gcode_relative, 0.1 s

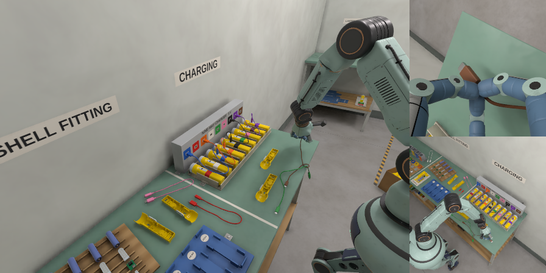R 344 -366 66, -4 -56 -83, 7 83 -56, 0, tips 0 -6 131, 8 4 133, -8 3 133. Base. Camera 182 675 679, 52 -67 -53, -80 -59 -4

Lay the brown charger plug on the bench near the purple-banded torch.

G91 G1 X2.0 Y-0.3 Z-0.6
